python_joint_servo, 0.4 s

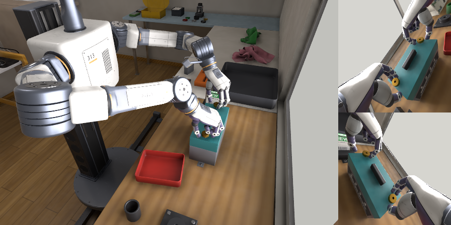R joints 110 37 -115 103 75 -46 48, 591 -89 138, 0 0 -100, 88 47 0, 32, tips 15 23 124, 24 70 125, 6 71 125, -10 40 66, -21 39 59. L joints 73 41 -67 106 61 -74 33, 580 104 139, 0 0 -100, -88 48 0, 37, tips 15 -23 124, 25 -75 126, 7 -76 126, -10 -40 66, -21 -39 60. Torso joints 571. Base. Camera 692 -636 659, -31 72 -62, 93 37 -3
right.servo_j([1.917, 0.639, -2.004, 1.803, 1.312, -0.795, 0.837])
right.gripper.move(0.032)
right.move_thumb(0.015, 0.023, 0.124)
right.move_index(0.024, 0.070, 0.125)
right.move_middle(0.006, 0.071, 0.125)
right.move_ring(-0.010, 0.040, 0.066)
right.move_little(-0.021, 0.039, 0.059)
left.servo_j([1.275, 0.709, -1.163, 1.852, 1.061, -1.284, 0.580])
left.gripper.move(0.037)
left.move_thumb(0.015, -0.023, 0.124)
left.move_index(0.025, -0.075, 0.126)
left.move_middle(0.007, -0.076, 0.126)
left.move_ring(-0.010, -0.040, 0.066)
left.move_little(-0.021, -0.039, 0.060)
torso.move(0.571)
base.move(0.000, 0.000, 0.000)

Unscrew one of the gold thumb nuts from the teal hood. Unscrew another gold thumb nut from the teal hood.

right.servo_j([1.918, 0.641, -2.004, 1.803, 1.314, -0.796, 0.835])
right.move_thumb(0.015, 0.024, 0.124)
right.move_ring(-0.010, 0.040, 0.065)
left.servo_j([1.305, 0.639, -1.184, 1.736, 1.064, -1.273, 0.547])
left.gripper.move(0.031)
left.move_index(0.024, -0.070, 0.125)
left.move_middle(0.006, -0.070, 0.126)
base.move(0.000, 0.000, 0.001)
